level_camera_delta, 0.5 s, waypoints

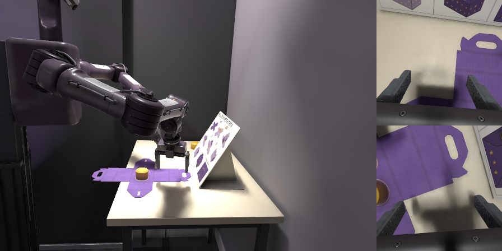R -46 394 948, 4 97 25, 99 0 -16, 110. L -106 377 1148, 47 88 8, 12 3 -99, 88. Base. Camera 471, 1 22 98, 100 -5 0

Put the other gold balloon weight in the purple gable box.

R500500500500500500500 L584497668500479493500 B500500500
